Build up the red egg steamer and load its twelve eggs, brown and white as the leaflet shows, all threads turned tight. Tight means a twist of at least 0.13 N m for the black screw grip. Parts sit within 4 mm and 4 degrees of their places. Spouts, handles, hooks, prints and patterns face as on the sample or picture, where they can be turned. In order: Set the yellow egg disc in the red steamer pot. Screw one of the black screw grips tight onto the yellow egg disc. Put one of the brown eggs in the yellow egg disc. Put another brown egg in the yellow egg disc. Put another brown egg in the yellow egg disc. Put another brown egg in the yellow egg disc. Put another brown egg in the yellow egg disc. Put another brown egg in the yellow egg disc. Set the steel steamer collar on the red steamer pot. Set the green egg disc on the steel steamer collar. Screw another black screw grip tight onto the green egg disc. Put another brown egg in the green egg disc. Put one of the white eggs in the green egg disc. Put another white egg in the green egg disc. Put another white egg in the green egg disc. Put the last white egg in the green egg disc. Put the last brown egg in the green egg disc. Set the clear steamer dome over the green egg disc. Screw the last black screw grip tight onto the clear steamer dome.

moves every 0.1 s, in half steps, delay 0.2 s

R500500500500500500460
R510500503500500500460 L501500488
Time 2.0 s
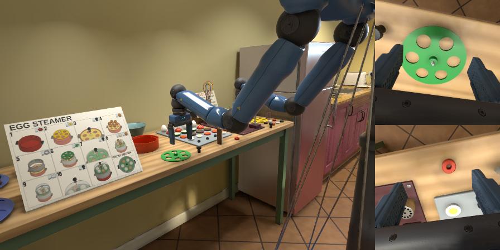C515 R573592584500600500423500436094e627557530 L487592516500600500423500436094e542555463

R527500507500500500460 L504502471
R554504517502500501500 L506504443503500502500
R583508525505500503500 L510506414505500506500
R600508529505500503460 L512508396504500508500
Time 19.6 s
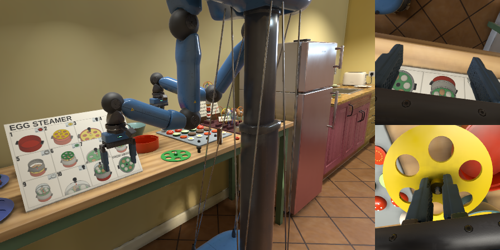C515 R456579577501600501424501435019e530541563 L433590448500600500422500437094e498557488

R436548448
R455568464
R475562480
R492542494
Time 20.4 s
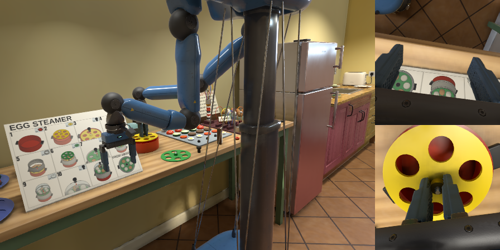C515 R434596559500600501424500435019e513527557 L433590448500600500422500437094e498557488

R500500500
hold
hold
R499500502
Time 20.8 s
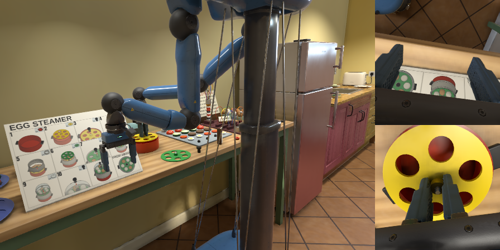C515 R434596559500600501424500435019e513527557 L433590448500600500422500437094e498557488

hold
R500498500
hold
hold
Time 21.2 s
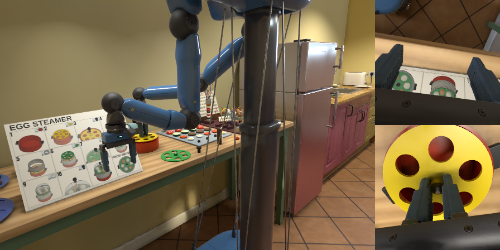C515 R434596559500600501424500435019e513526557 L433590448500600500422500437094e498557488

R500510500500506500500
R499520502500512500500
R499522502
R500520500500502500521
R500514500
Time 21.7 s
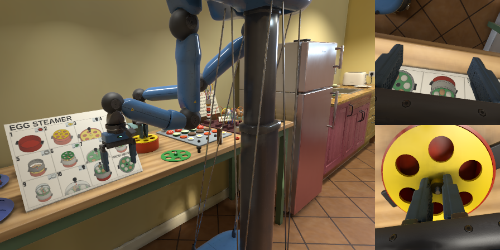C515 R434598559500600501422500437019e512526557 L433590448500600500422500437094e498557488

hold
hold
hold
hold
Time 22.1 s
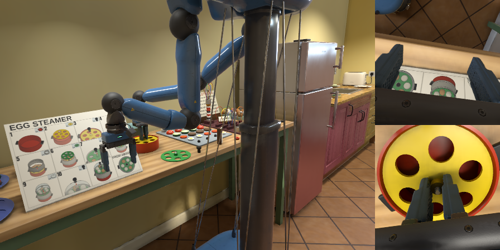C515 R433601559500600501421501439019e511524557 L433590448499600500422500437094e498557488

hold
hold
E493503
E474509
E454516
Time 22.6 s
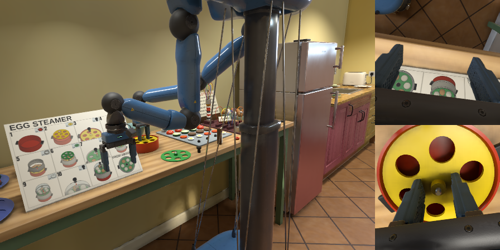C515 R433601559500600500421500439040e511525557 L433590448500600500422500437094e498557488

E449517
E463513
hold
hold
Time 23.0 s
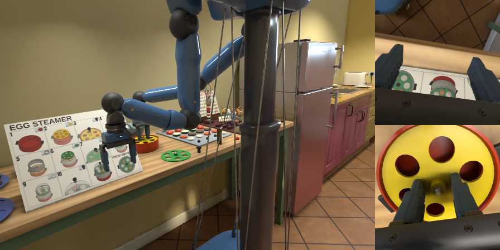C515 R433601559500600500421500439040e511525557 L433590448500600500422500437094e498557488

hold
hold
hold
hold
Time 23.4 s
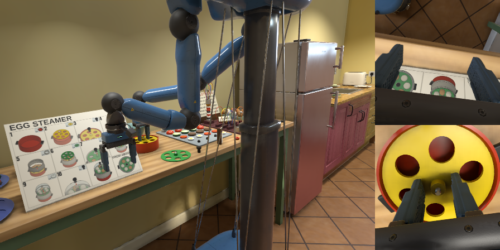C515 R433601559500600500421500439040e511525557 L433590448500600500422500437094e498557488

R500484500500498500500
R502462501500494500500
R503434503500488500500
R510412508500484500500
R524412525500480500500
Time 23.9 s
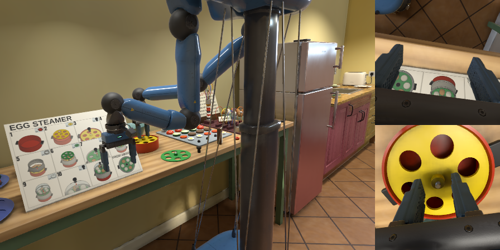C515 R433595559500600500423500436040e512526557 L433590448500600500422500437094e498557488

R544426546499478497500
R560450564499480497500
R571472574500482500500
R574482578501482503500
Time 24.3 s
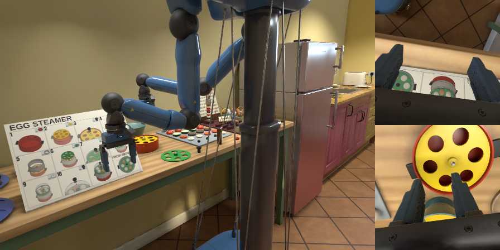C515 R439579565500600500432500426040e518532560 L433590448500600500422500437094e498557488

R574484578502482505500
R575486576504482510500
R575486576508482516500
R576486574511482515500
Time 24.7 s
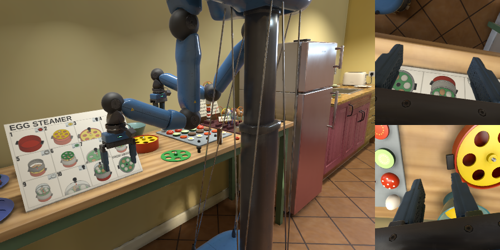C515 R454573581497600500443499418040e530541566 L433590448500600500422500437094e498557488

R576486574510484513500
R579484571511484509500
R582484568514482508500
R586486563515482506500
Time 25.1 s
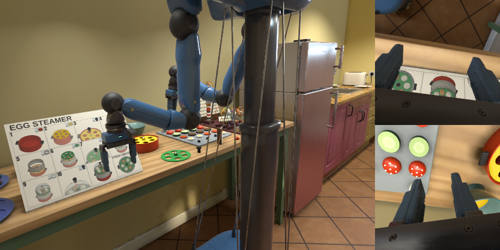C515 R473570600483598507456499410040e546549569 L433590448500600500422500437094e498557488

R588484560516484504500
R589484558516484502500
R591484557517484500500
R593484557517486496500
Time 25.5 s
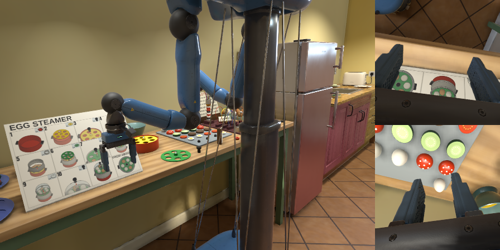C515 R493566614477596515469507405040e560554569 L433590448500600500422500437094e498557488

R592484559517486494500
R593484557518484492500
R595484554517484490500
R598484546515486489500
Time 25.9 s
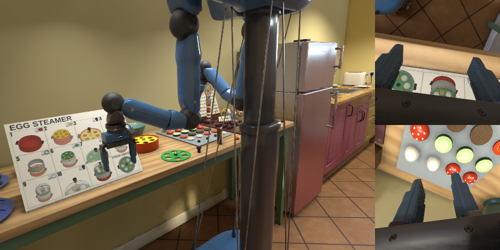C515 R513562626476594524481520404040e570556567 L433590448500600500422500437094e498557488

R601482543516486487500
R603484538517486485500
R605484534518486483500
R605484534516488481500
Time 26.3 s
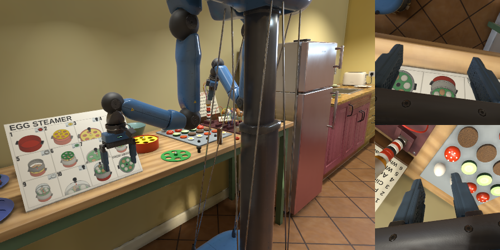C515 R533559635480593532493531405040e575556565 L433590448500600500422500437094e498557488

R605482534513488479500
R607484533511488479500
R607486533509488478500
R608494531505486476500
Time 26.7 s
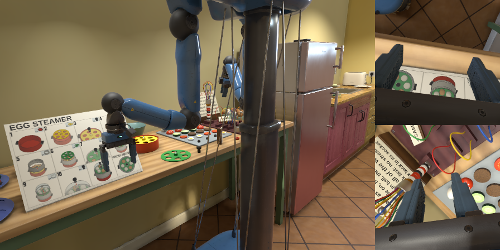C515 R559554643489590542509543410040e579557563 L433590448500600500422500437094e498557488

R608506527500486474500
R609520519493488475500
R607532513487488479500
R604542510483486482500
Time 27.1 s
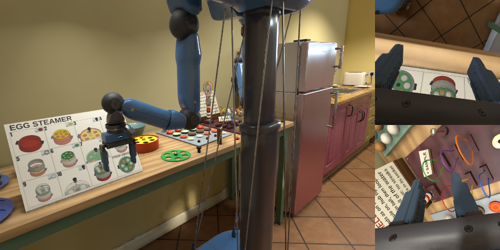C515 R583554649500590543527541413040e581556566 L433590448500600500422500437094e498557488

R601546507481484484500
R601548507479484487500
R601548507478486491500
R599546506478486495500
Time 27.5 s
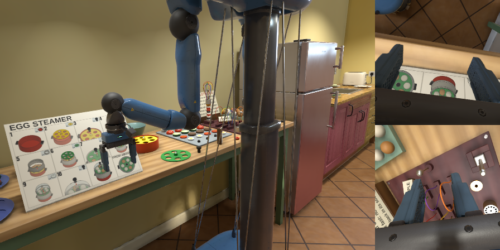C515 R605563651507595531541525412040e584556570 L433590448500600500422500437094e498557488

R597548507477484499500
R590556507472482504500
R582566505471480508500
R561580503478482506500
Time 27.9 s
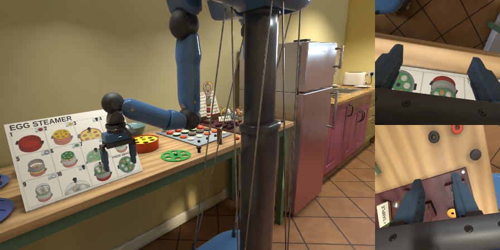C515 R624573652507598517551511415040e591554578 L433590448500600500422500437094e498557488

R538586502487482505500
R516570502495486502500
R504546500498492499500
R498524499
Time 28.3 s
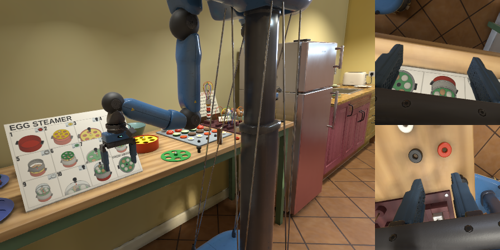C515 R639591652500600500563500423040e598550585 L433590448500600500422500437094e498557488

hold
hold
hold
B497502500
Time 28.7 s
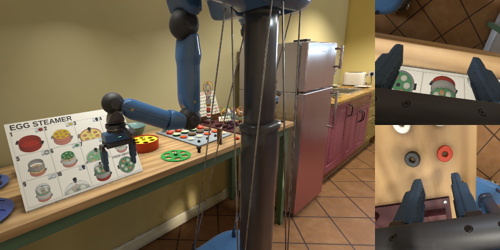C515 R638596652500600500565500424040e598550585 L433590448500600500422500437094e498557488

B491509500
B483517500
B477523500
B476523500
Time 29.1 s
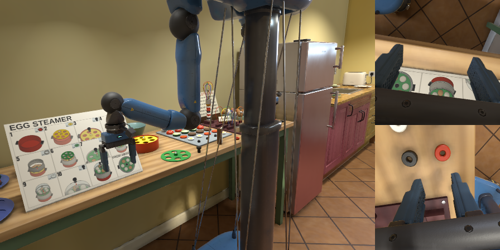C515 R638597650500600499565499424040e598550582 L433590446499600499422499437094e498557486

B481518500
B490510500
hold
hold
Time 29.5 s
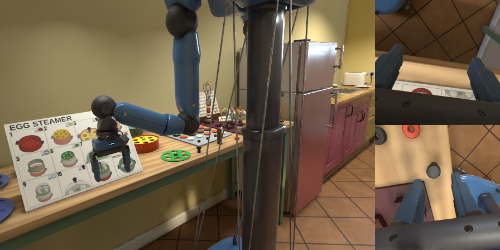C515 R637595634500600501565500424040e597550569 L432591430500600501422500437094e497557472

hold
hold
hold
hold
